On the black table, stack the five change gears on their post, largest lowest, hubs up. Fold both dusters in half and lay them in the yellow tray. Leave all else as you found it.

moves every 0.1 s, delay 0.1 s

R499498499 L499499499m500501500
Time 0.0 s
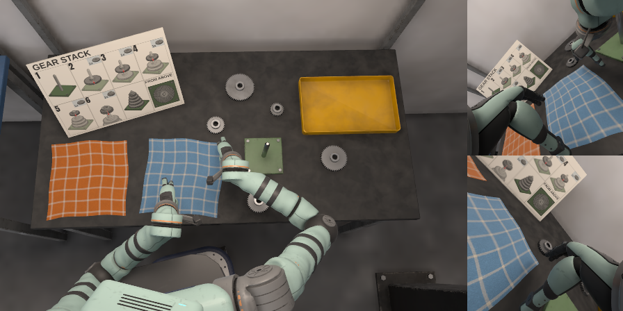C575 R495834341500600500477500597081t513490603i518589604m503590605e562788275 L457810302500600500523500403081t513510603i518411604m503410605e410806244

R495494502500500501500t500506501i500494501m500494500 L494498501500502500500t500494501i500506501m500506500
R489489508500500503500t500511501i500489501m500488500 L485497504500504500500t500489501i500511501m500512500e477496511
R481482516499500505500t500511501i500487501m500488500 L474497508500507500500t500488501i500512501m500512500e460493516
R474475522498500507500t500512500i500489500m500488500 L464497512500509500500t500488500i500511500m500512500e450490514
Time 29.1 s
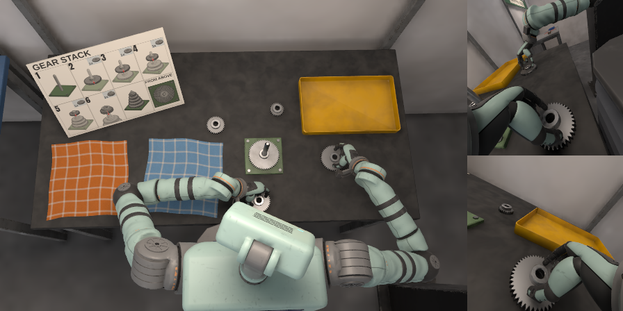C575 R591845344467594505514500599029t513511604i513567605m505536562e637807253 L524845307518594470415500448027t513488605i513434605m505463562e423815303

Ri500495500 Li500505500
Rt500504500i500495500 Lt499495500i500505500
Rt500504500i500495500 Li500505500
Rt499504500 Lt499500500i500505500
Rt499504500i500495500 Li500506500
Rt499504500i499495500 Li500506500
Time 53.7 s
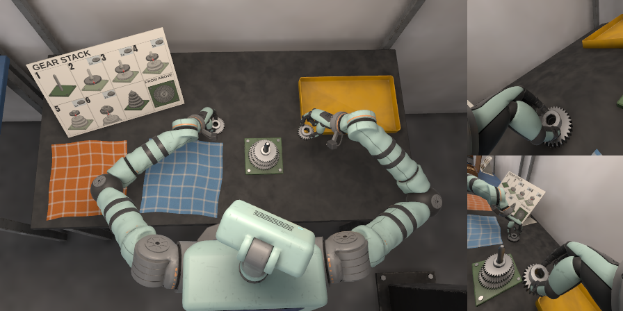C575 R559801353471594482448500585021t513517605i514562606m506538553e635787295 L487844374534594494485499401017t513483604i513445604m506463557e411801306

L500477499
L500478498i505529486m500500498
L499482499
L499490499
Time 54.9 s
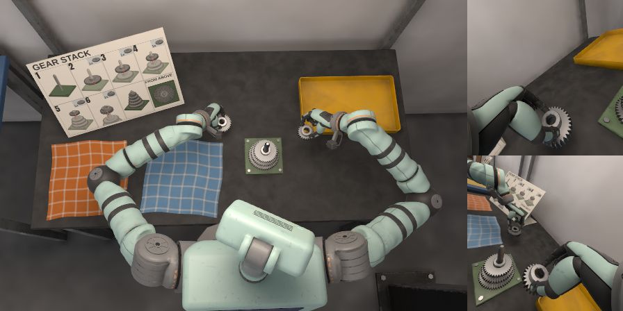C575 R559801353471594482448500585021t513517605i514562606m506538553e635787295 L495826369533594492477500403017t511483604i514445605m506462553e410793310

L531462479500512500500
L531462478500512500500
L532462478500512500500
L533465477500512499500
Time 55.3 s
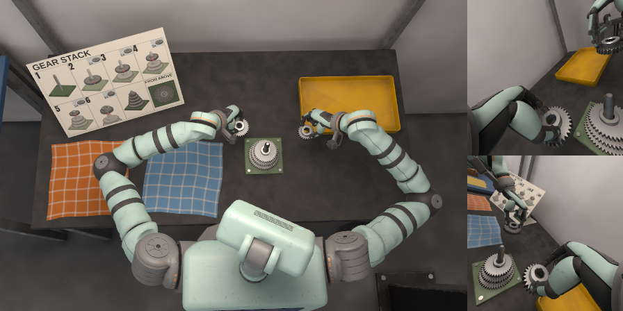C575 R559801353471594482448500585021t513517605i514562606m506538553e635787295 L509810360531594487460500408017t513483604i514445605m506462553e416785318

L535469476500513499500
L537481475500513500500
L536494476500513500500
L524507483500509499500
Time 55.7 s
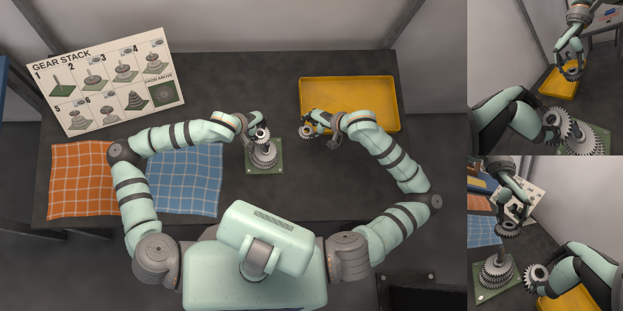C575 R559801353471594482448500585021t513517605i514562606m506538553e635787295 L525800350527594481443500418017t513483604i514445605m506462553e426778325

L510517491500504499500
L501517496
L498512498
L498510499
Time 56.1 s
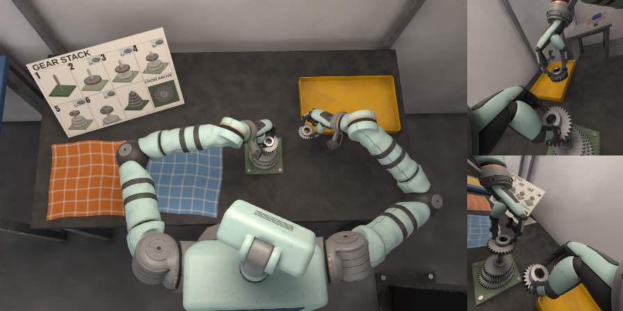C575 R559801353471594482448500585021t513517605i514562606m506538553e634787295 L529807347527594479438500421017t514483604i514445605m506462553e431783326

L499511499
L500517499
L499523499
L499526499500500500500
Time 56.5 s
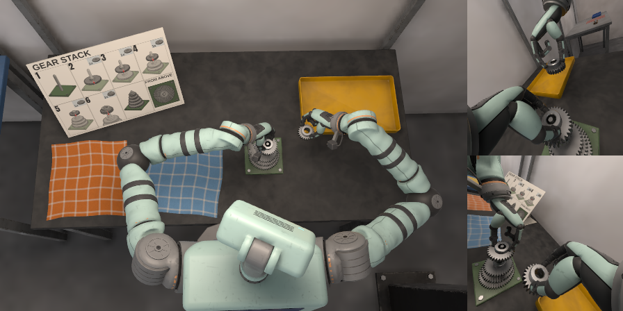C575 R559801353471594482448500585021t513517605i514562606m506538553e635787295 L529815347527594479438500421017t514483604i514445605m506462553e431787324

L499523499
L499514499
L499506499
L499501499
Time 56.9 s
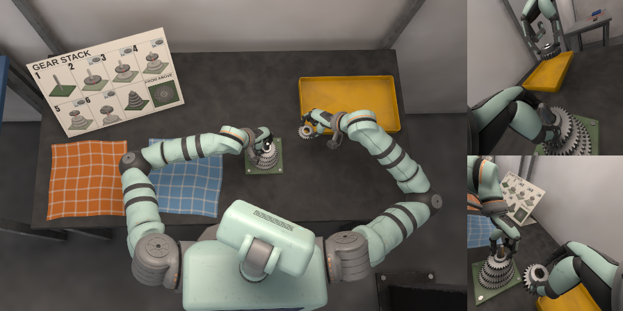C575 R559801353471594482448500585021t513517605i514562606m506538553e635787295 L529824347527594479438500421017t514483604i514445605m506462553e431794321

hold
hold
L499500499t502476493i503523491
Lt501491499i501508498
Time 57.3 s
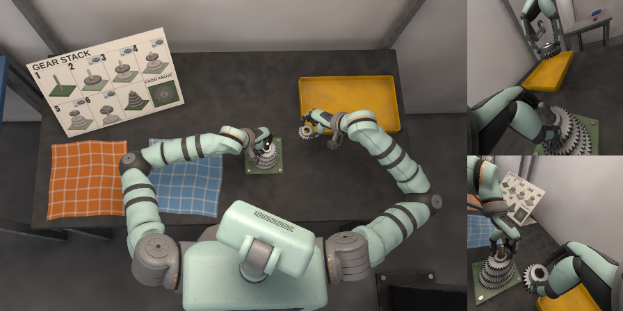C575 R559801353471594482448500585021t513517605i514562606m506538553e635787295 L529824347527594479438500421017t514483604i514445605m506462553e431794321

Lt499500500i500499500
L500499499t500501500i500499500
Lt500501500i500498500
Lt500502500i500498500
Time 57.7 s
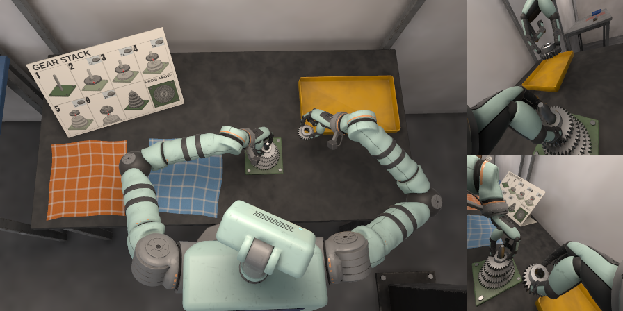C575 R559801353471594482448500585021t513517605i514562606m506538553e634787295 L529824347527594479438500421020t515485605i514443605m506462553e431794321

Lt499504499i500494500m500500502
L499498499t498507499i499488500m500501505
L497494500i499487500m500502506
R497498499 L494490502t499502500m500501506
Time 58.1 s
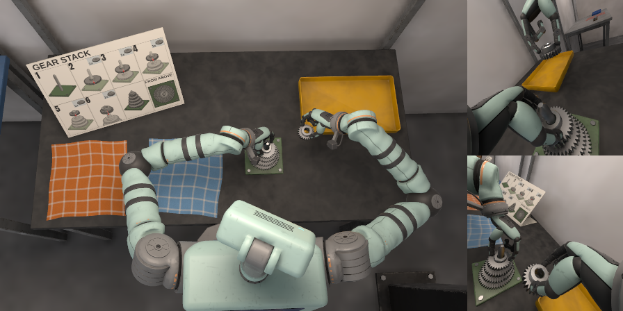C575 R559801353471594482448500585021t513517605i514562606m506538553e635787295 L529824347527594479438500421029t514490604i513435605m506463556e431794321

R488497496 L489482507t499499501i499499500m499500505
R476496493e490505513 L482476512i500502500
R462496490e483506521 L473479515501498501500e483487499
R452496488e478505528 L466487517501495503500t500499500m500500501
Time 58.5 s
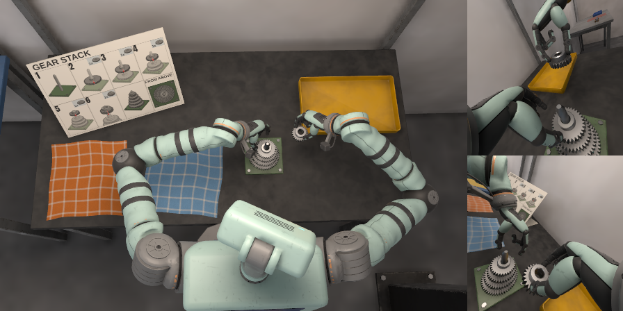C575 R552801352471594482448500585021t513517605i514562606m506538553e632788297 L524816351527594480438500421031t513491605i513431605m505464562e428789322

R449497487 L461502515502490505500i500501500
R453499488 L459515513504487507500
R469508491 L458522511504486508500
R487517495 L459523510504485509500
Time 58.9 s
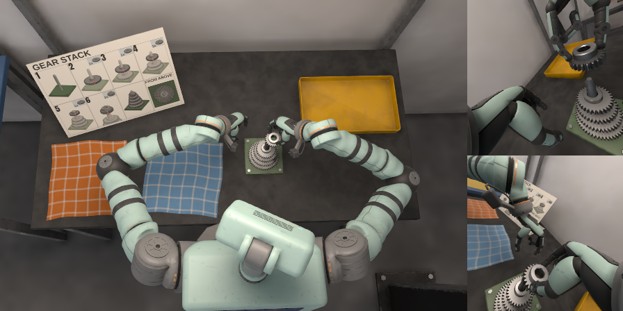C575 R532801347471594482448500585021t513517605i514562606m506538553e622789310 L506819358521597487451499413030t513490605i513432605m505464562e418787318

R497517498 L460524509504485509500
R501513499 L462523509504486508500
R501511499 L468518508503488507500
R500512499e497515494 L476513506502491505500
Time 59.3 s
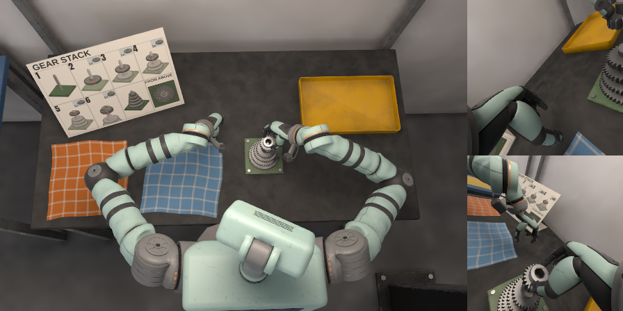C575 R530809346471594482448500585021t513517605i514562606m506538553e620794309 L489830363511599496472499404030t513490605i513432605m505464562e409789312

R500517499e496518492 L488507502
R500520499
R500515499 L500498499
R500507499
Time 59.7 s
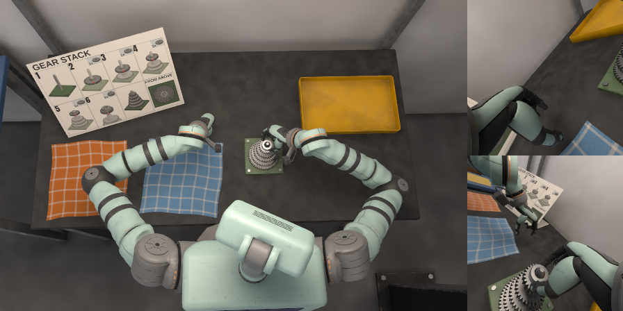C575 R530817346471594482448500585021t513517605i514562606m506538553e619801306 L484833364509600497477499403030t513490605i513432605m505464562e407790310

R500502499
hold
hold
hold
hold
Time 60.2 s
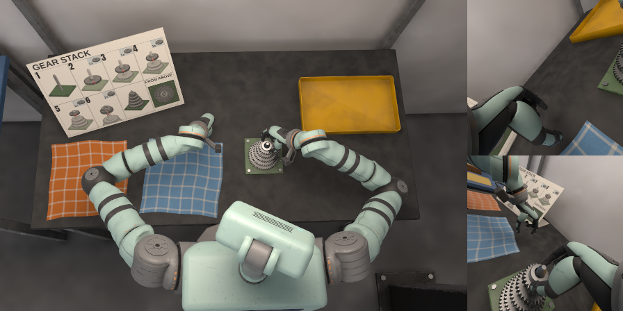C575 R530818346471594482448500585021t513517605i514562606m506538553e618802305 L484833364509600497477500403030t513490605i513432605m505464562e407790310

L501499500
hold
hold
hold
R500500499t502530489i503469488m500500501
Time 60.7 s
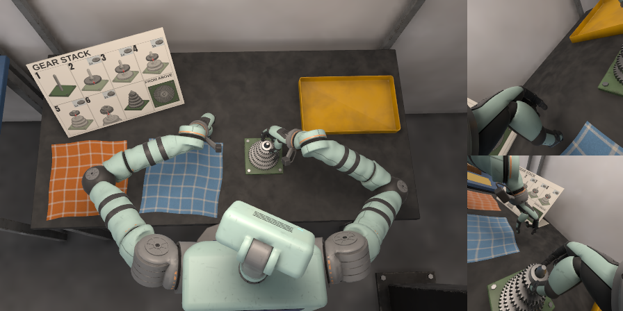C575 R530818346471594482448500585021t513517605i514562606m506538553e618802305 L484833364509600497477500403030t513490605i513432605m505464562e408790310

R500499499t501517495i501483495m500499504
R500498499t500500499i499500499m500498507
Rt500494500i498506500m500500505 L500498499
Rt500493500i498507500m500500505
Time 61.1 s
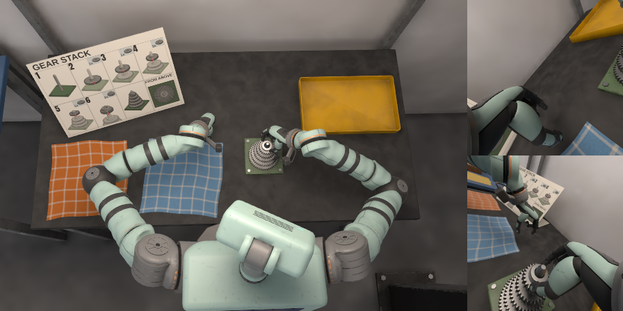C575 R530818346471594482448500585021t513516604i514563605m506536558e618802305 L484833364509600497477499403030t513490605i513432605m505464562e408790310

Rm500500504
Rt500497500i499502500
R500497499
R502495500
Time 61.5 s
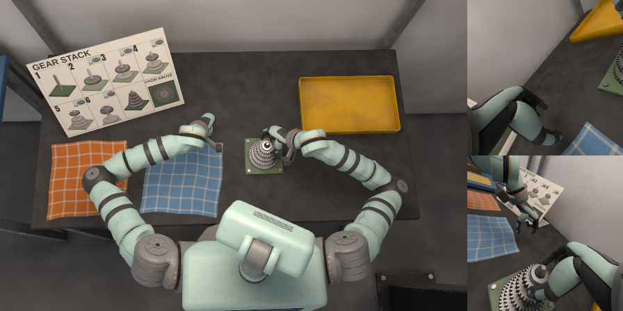C575 R530818346471594482448500585030t513510605i513569606m506536562e619802305 L484833364509600497477500403030t513490605i513432605m505464562e408790310

R504492501t500501500
R508486504
R512480506
R516476509
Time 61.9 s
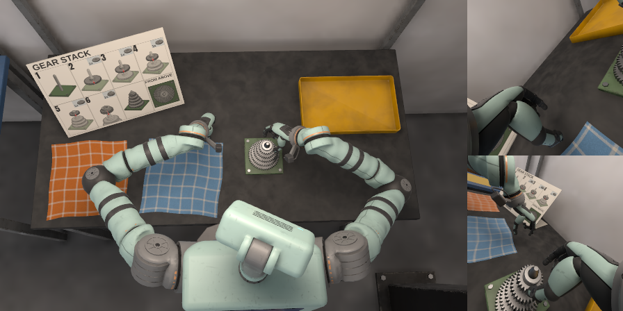C575 R533814348471594482448500585029t513511605i513569606m506536562e620799305 L484833364509600497477500403030t513490605i513432605m505464562e408790310

R516473512501502499500
R508470512501507497500
R499470510501510495500
R494476507502509495500
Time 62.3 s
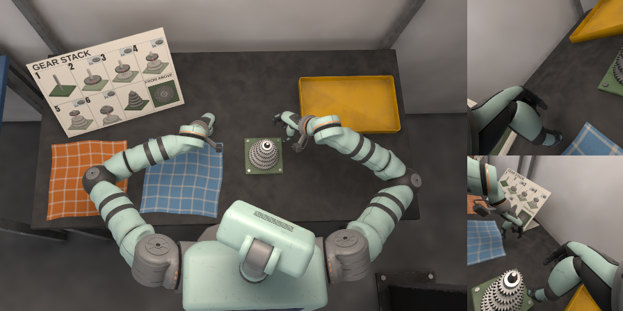C575 R538802353473595485454501589029t513511605i513569606m506536562e623789308 L485833364509600497477499403030t513490605i513432605m505464562e408790310

R493484504502507496500
R496491501
R499496499500501499500
hold
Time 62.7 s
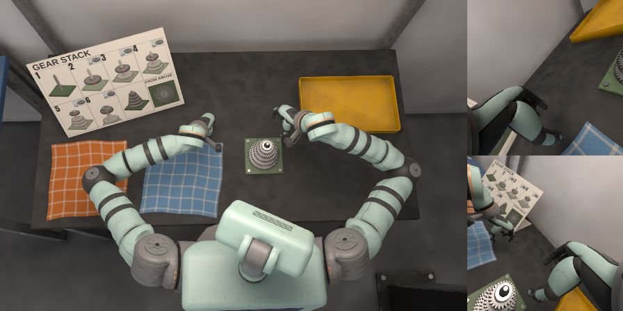C575 R536796355476597489461501592029t513511605i513569606m506536562e620781314 L484833364509600497477499403030t513490605i513432605m505464562e408790310

hold
hold
Lt500502501i500497501m500500504
Lt500508501i502490501m499496519
Lt500515500i504486500m498476537
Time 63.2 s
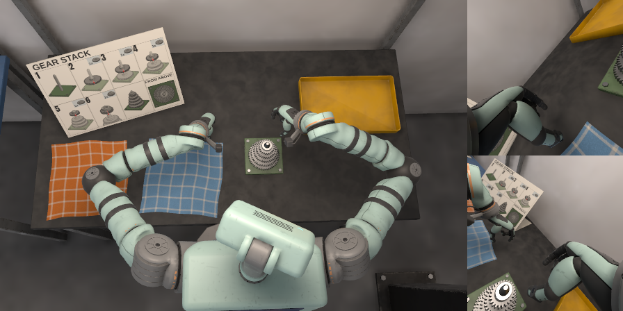C575 R536797355477597489462502592029t513511605i513569606m506536562e620781314 L484833364509600497477499403030t513490605i513431606m505464563e408790310

Lt500517498i503484498m499456537
Lt500513498i502489498m500456523
Li502493498m500467506
Lm500484500
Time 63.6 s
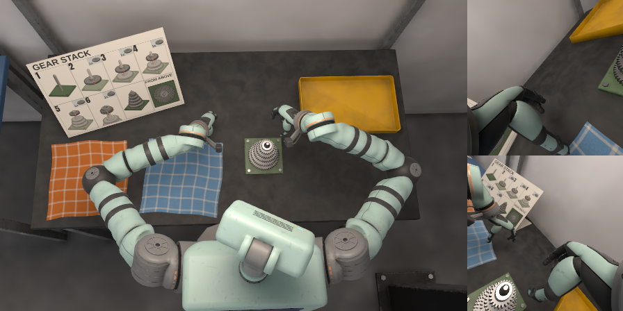C575 R536797355477597489461502592029t513511605i513569606m506536562e620781314 L484833364509600497477499403075t513507604i516413605m504427605e408790310

Li501499500
hold
Rt500497500i500503500m499500503
Rt500491501i502510501m499503518
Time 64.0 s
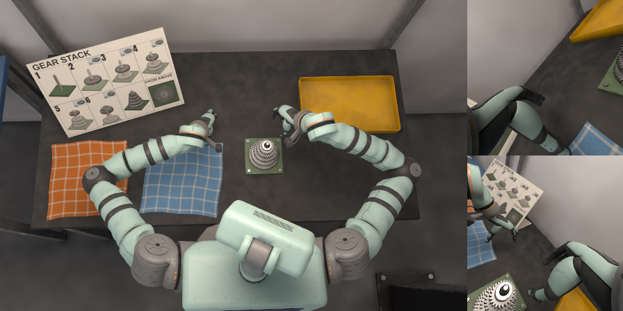C575 R536797355477597489461502592029t513511605i513569606m506536562e620781314 L484833364509600497477499403081t513510603i518410604m504411605e408790310

Rt500484500i504515500m498521536
Rt500482499i505514499m498541537
Rt500487498i503511498m499549524
Rm500530509
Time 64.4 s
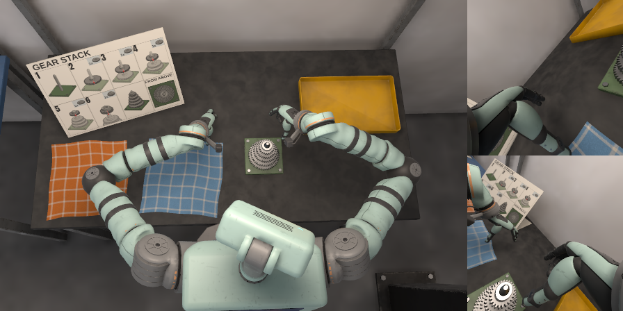C575 R536797355477597489461502592060t513496605i516583606m503553598e620781314 L484833364509600497477499403081t513510603i518411604m504411605e408790310

Rm500518500
hold
Rm500505499
B495506500
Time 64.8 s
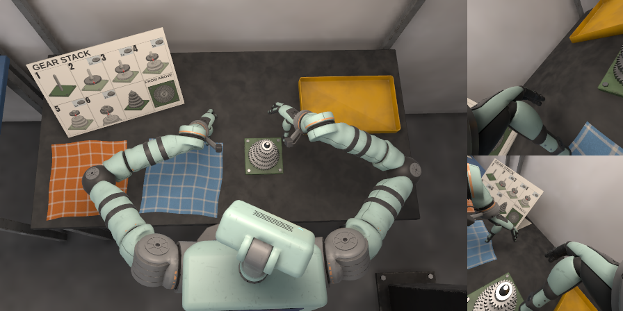C575 R536797355477597489461502592081t513489603i517588605m503588605e620781314 L484833364509600497477499403081t513510603i518411604m504411605e408790310

B486515500
B477525501
B469533501
B463540501
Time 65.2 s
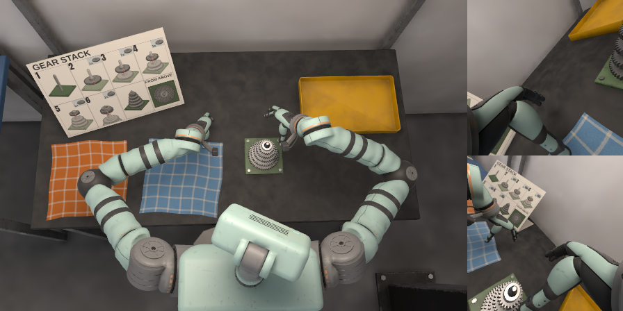C575 R531797351476596488461502592081t513489603i517588605m503589605e614781309 L480833360508600497477499403081t513510603i518411604m504411605e401790304

B459544501
B459544501
B462541501
B466536501
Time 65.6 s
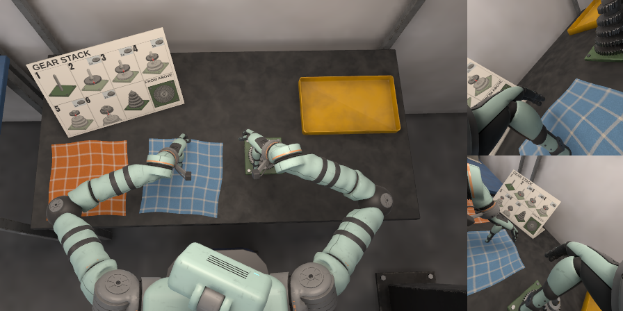C575 R511796332477597489461501592081t513489603i517588605m503589605e596781292 L460833341509600498477500403081t513510603i518411604m504411605e384790286

L502500501500500501500 B473530501
B481521501
B491510500
hold
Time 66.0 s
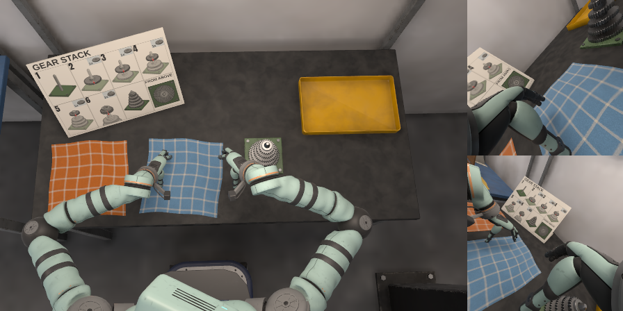C575 R497796319477597489461501592081t513489603i517588605m503589605e583781279 L446833328508600498478500402081t513510603i518411604m504411605e371790274

hold
hold
hold
hold
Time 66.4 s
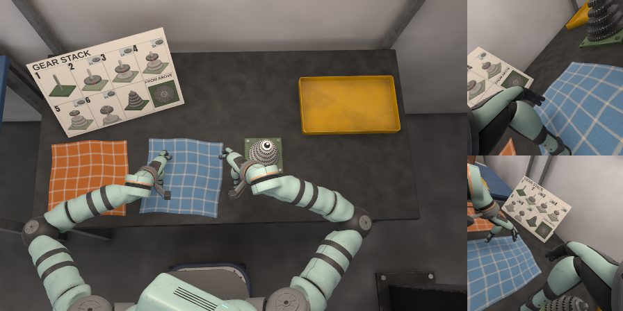C575 R499797320477596488461502592081t513489603i517588605m503589605e583781279 L447834329508600497478499403081t513510603i518411604m504411605e371790273

R498497497
hold
hold
hold
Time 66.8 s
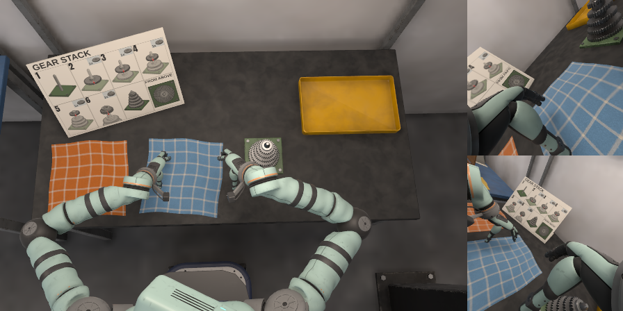C575 R498796319477597489461501592081t513489603i517588605m503589605e583781279 L446833328508600498478500403081t513510603i518411604m504411605e370790273

R497507500501503498500t500501500i500499500m500499500 L494502500501498501500t500499500i500501500m500501500
R493518501501507496500t500506501i500493500m500493500 L487507501501496502500t500494501i500506501m500507500
R490529503502511494500t500509501i500491500m500488500 L480512504502493504500t500491501i500507501m500511500
R488536505503514492500t500508501i501497500m500495500 L477514506502491505500t500492501i500507501m500505500
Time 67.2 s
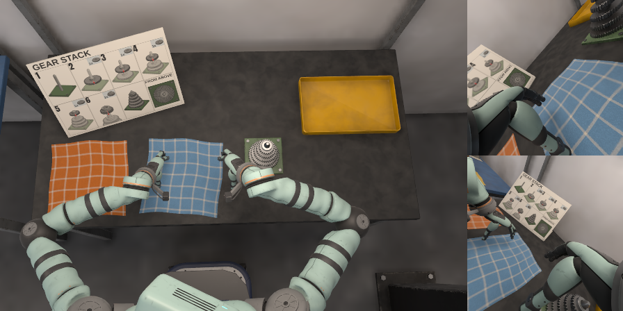C575 R497801320479597490466502594081t513491604i517585606m503587605e581783280 L444835328507600498481500402081t513508604i518413605m504413605e370791272

R487540506503516492500t500506500i501497500m500495500 L480513505502492504500t500494500i500506500m500505500
R486541506503516492500t500505501i500497500m500499500e471523510 L485509503502495503500t500496500i500503500m500501500
R487541505503515492500t500512501i500491500m500495500 L492504500t500487501i500508501m500506500
R486542505503514492500t500502500i500501500m500499500 Lt500497500i500502500m500501500
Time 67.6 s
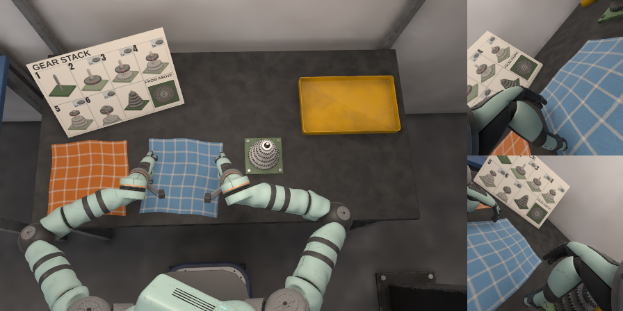C575 R492819323489599497488501599066t513500605i518578606m503579605e571790284 L435841331501600502491502400066t513499604i518422605m504421605e368793269

R486539506502512493500t500498499i500502500m500499500 L500498499500499500500t500502500i500500499m500501500
R487536506502509495500 Li500497499
R490527504501505497500
R494517503
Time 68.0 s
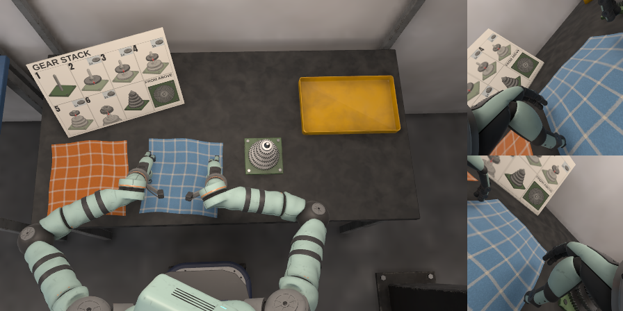C575 R486836326499600502506498600063t513502604i518577606m503578605e558799286 L434841331500600502493502400062t513497605i518423605m504423605e368793269

R497508501
hold
hold
hold
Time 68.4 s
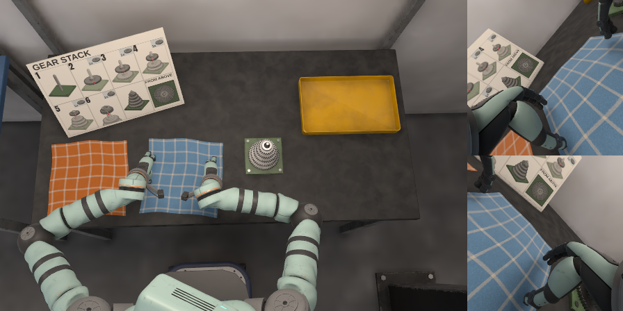C575 R484842327501600502507498600064t513501604i518578606m503578605e555802285 L434841331500600502493502400063t513498605i518422605m504423605e368793269

R501502499 L501503499
R502507499 L501508499
R503511499500501501500 L501512498
R503513499 L500513498
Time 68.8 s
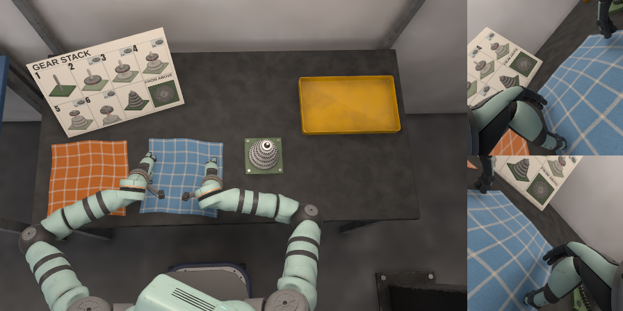C575 R484844327500600502507498600064t513501604i518578606m503578605e556803285 L435844331500600502493502400063t513498605i518422605m504423605e368794269

R501510499 L500510498
R500505499 L501505499
hold
L500501499
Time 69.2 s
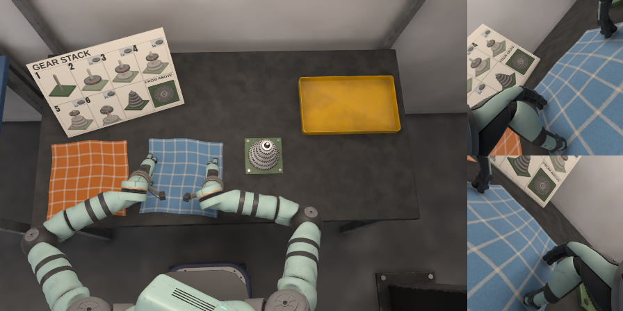C575 R485848327500600502508498600064t513501604i518578606m503578605e556804283 L435848331500600502493502400064t512499605i518422605m504423605e369797268

R501500500
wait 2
Rt500505501i500498500m500497500 Lt500499500i500504500m500503500
Rt500507500i500496499m500495500 Lt500496500i500506500m500505500
Ri500496500 Li500506500
Rt500506500i500495500m500495500 Li500506500m500505500
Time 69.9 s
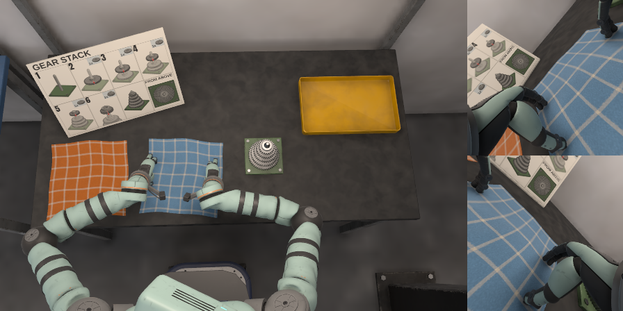C575 R485848327500600501508499600062t513502604i518575605m503576605e556804283 L435848331500600502492502400062t512499605i518426605m504424605e369797268

Rt500507500i500494500m500495500 Lt500495500i500506500m500505500
Rm500495500 Li500506500m500505500
Ri500495500m500495500 Li500505500m500505500
Rt500507500i500495500m500495500 Lt500494500i500505500
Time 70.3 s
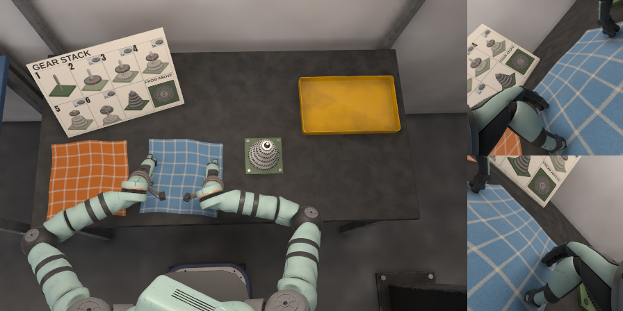C575 R485848327500600502508498600054t513504604i518569605m503573605e556804283 L435848331500600502492502400056t512498604i517433605m504426605e369797268

Ri500495500m500495500 Li500505500m500505500
Rt500507500i500495500m500495500 Lt500494500i500504500
Ri500495500m500495500 Lt500493500i500504500m500505500
Rt500506500i500495500m500495500 Li500504500
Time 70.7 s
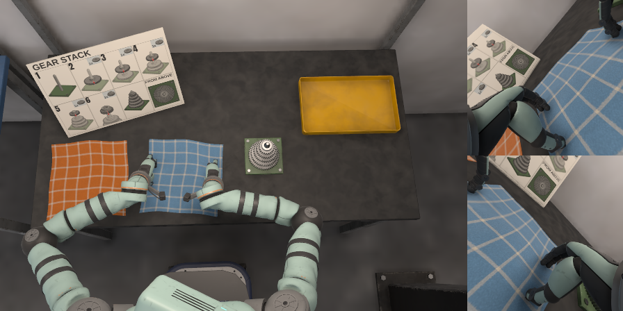C575 R485848327500600502508498600048t513507604i518563605m503570605e556804283 L435848331500600502492502400051t512497604i517439605m504427605e369797268

Rt500506500i500495500m500495500 Li500504500m499500500
Rt500506500i500495500m500495500 Lt501493500i500504500
Rt500506500i500495500m500495500 Li500504500
Rt500506500i500495500m500494500 Lt501493500i500504500
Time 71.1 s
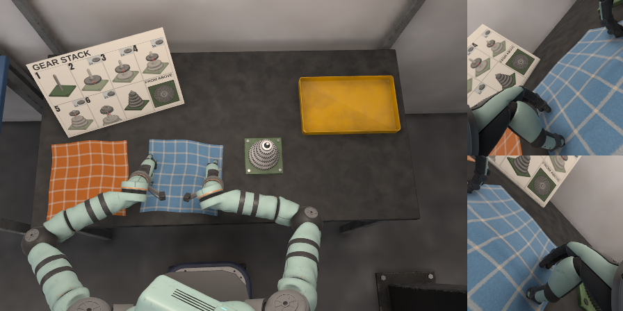C575 R485848327500600502508498600041t513509604i518557605m503567606e556804283 L435848331500600502492502400047t512495604i517443605m503427605e369797268

Rt500506500i500495500 Lt501498500i500504500
Ri500495500m500499499 Li500505500
Rt500506500i500495500 Li500505500
Ri500495500 Li500506500
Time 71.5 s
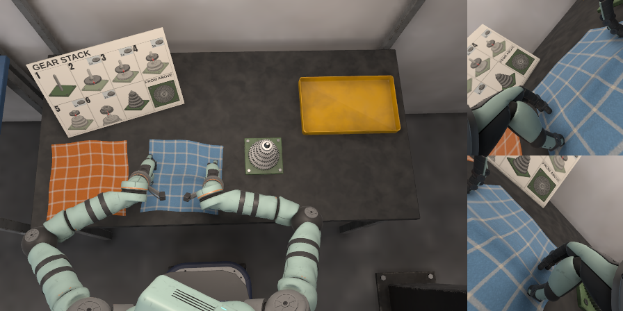C575 R485848327500600502508498600034t513512604i518551605m503565606e556804283 L435848331500600502492502400045t512495604i517447606m503428605e369797268

Rt500506500i500494500 Lt500496500i500503499m500501500
Rt500501500i500493499 Lt500490500i500507498m501503500
Rt500503500i500496499 Lt501484499i500511496m501506499
Rt500510499i499492497m500497500 Lt501481498i499513495m500507499
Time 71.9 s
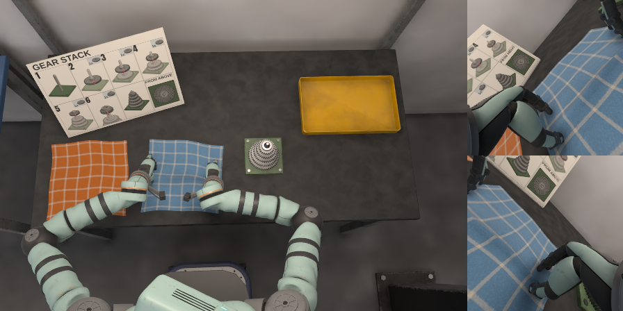C575 R485848327500600502508498600029t513515605i518548606m503565605e556804283 L435848331501600502493502400041t513492604i518448606m503429605e369797268

R500501498500499500500t501516497i499489495m500494499 Lt501481498i499509497m500506499
Rt501517496i499489495m500494499 Lt501484497i500506498m500505499
Rt501515496i500493497m500494499 Lt501488498i500505500m500505500
Ri500495499 Lt501490498i500505500m500505500
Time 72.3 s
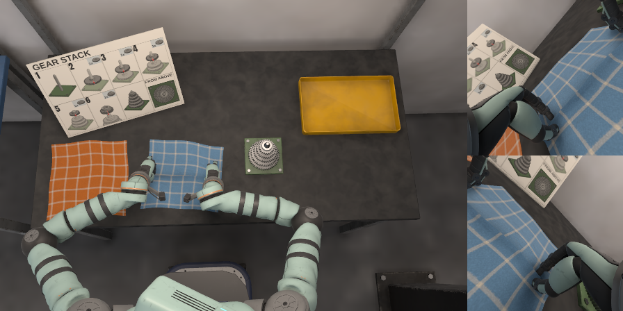C575 R485848327500600502507498600011t513526603i517538602m503560604e556805283 L435848330500600502492502400016t513478603i517461602m504436604e369797268

Rt501510498i500494499m500496500 Lt501492498i499505499m500505500
Rt501511497m500497500 Lt501490497i499507498m500506499
Rt501512497i498493497m500497500 Lt501489497m500505499
Rt501512496i497492496m500497499 Li500508497m500504500
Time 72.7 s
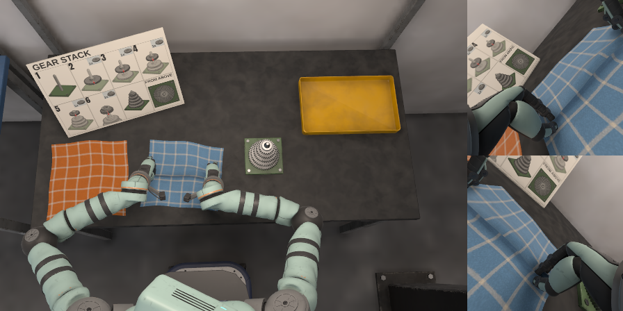C575 R485848327500600502507498600007t513527603i519538604m503556604e556804283 L435848331500600502493502400010t513475603i516463603m504441604e369797268

Rt501513496i498490495m500496499 Lt501487497i500508496m500503500
Rm500497500 Li500508496m500503500
Rt501513496m500497500 Lt502486496m500503500
R500497500t501514496 L501498499t501486496
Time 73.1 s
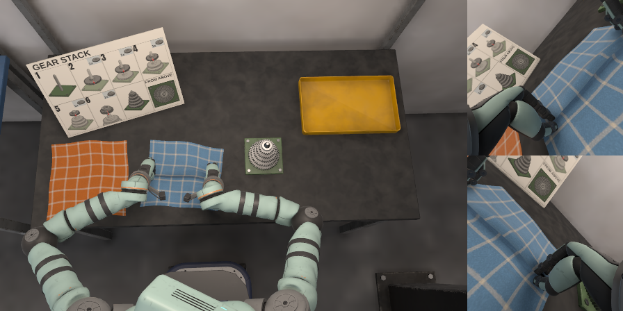C575 R485848327499600502507498600005t513528603i519538604m503552603e556804283 L435848331500600502493502400007t513474604i517463603m504446604e369797268

R499494500m500498500 L502495499t501485496m500502500
R498488500t502514496 L503489499m500502500
R498483499m500498500 L503483499
R499479498t502514496e499490506 L502479498t502486495m500502499
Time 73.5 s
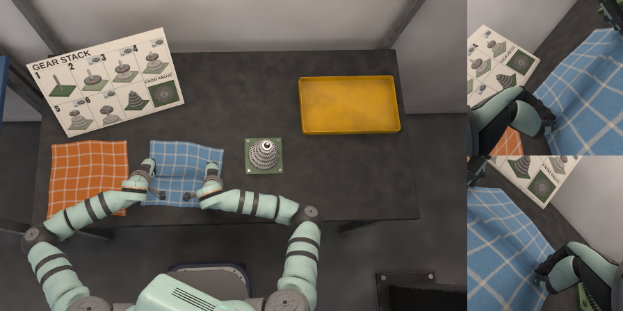C575 R484846327500600502508498600002t512529603i519538604m504550604e556804284 L435846331500600502493502400004t513472604i518463604m504449604e369796268

R500478498 L501478498
R500481499t502514495m500499500 L500481499
R500487499m500499500 L500487499m500501500
R501493499 L501493499
